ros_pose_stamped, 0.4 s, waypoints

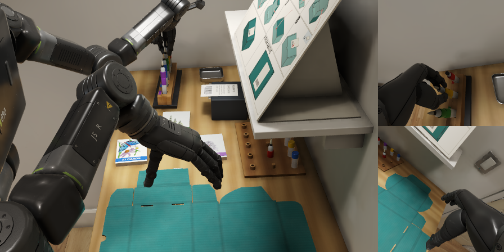R 408 -199 261, 0 0 -100, 100 0 0, 96, tips 15 -12 123, 21 106 124, 4 106 125, -13 107 122, -28 104 102. L 420 665 127, 0 1 -100, 44 -90 -1, 9, tips 15 -34 124, 24 -58 125, 6 -57 125, -10 -40 63, -21 -40 56. Base. Camera 384 -882 807, 5 84 -54, 99 -9 -5
right_pose: {position: {x: 0.4080, y: -0.1995, z: 0.2612}, orientation: {x: 0.707, y: 0.707, z: 0.002, w: 0.000}}
right_gripper: {position: 0.0960}
right_thumb: {thumb_x: 0.0149, thumb_y: -0.0121, thumb_z: 0.1231}
right_index: {index_x: 0.0211, index_y: 0.1057, index_z: 0.1242}
right_middle: {middle_x: 0.0039, middle_y: 0.1063, middle_z: 0.1253}
right_ring: {ring_x: -0.0125, ring_y: 0.1067, ring_z: 0.1216}
right_little: {little_x: -0.0281, little_y: 0.1044, little_z: 0.1022}
left_pose: {position: {x: 0.4202, y: 0.6654, z: 0.1272}, orientation: {x: -0.974, y: -0.226, z: 0.001, w: 0.004}}
left_gripper: {position: 0.0089}
left_thumb: {thumb_x: 0.0152, thumb_y: -0.0338, thumb_z: 0.1240}
left_index: {index_x: 0.0240, index_y: -0.0582, index_z: 0.1254}
left_middle: {middle_x: 0.0056, middle_y: -0.0571, middle_z: 0.1250}
left_ring: {ring_x: -0.0100, ring_y: -0.0401, ring_z: 0.0630}
left_little: {little_x: -0.0210, little_y: -0.0398, little_z: 0.0564}
base: {forward: 0.0000, left: 0.0000, turn_left: 0.000}

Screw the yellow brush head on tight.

right_pose: {position: {x: 0.4076, y: -0.1991, z: 0.2615}, orientation: {x: 0.707, y: 0.707, z: -0.001, w: -0.002}}
left_pose: {position: {x: 0.4203, y: 0.6652, z: 0.1275}, orientation: {x: -0.986, y: -0.166, z: -0.003, w: 0.001}}
left_gripper: {position: 0.0000}
left_thumb: {thumb_x: 0.0162, thumb_y: -0.0509, thumb_z: 0.1179}
left_index: {index_x: 0.0223, index_y: -0.0491, index_z: 0.1214}
left_middle: {middle_x: 0.0056, middle_y: -0.0490, middle_z: 0.1212}
left_ring: {ring_x: -0.0099, ring_y: -0.0402, ring_z: 0.0590}
left_little: {little_x: -0.0208, little_y: -0.0396, little_z: 0.0532}
base: {forward: -0.0008, left: -0.0003, turn_left: 0.000}
